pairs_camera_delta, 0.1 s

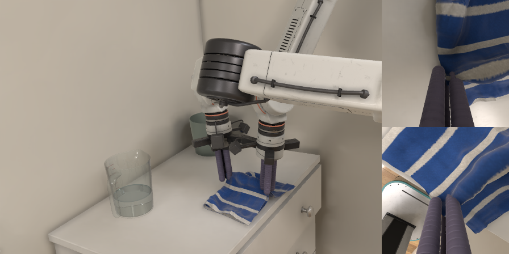R 196 156 1147, 1 93 38, -76 -24 60, 9. L 98 137 1233, 16 96 24, 74 4 -68, 9. Camera 1383, -10 -94 -32

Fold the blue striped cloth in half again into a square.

R: position x=-5 y=-33 z=-15 rotation rx=-2.0 ry=-4.9 rz=-0.5 grip=-4 | L: position x=-10 y=-29 z=-24 rotation rx=-2.3 ry=-4.3 rz=-0.7 grip=-9
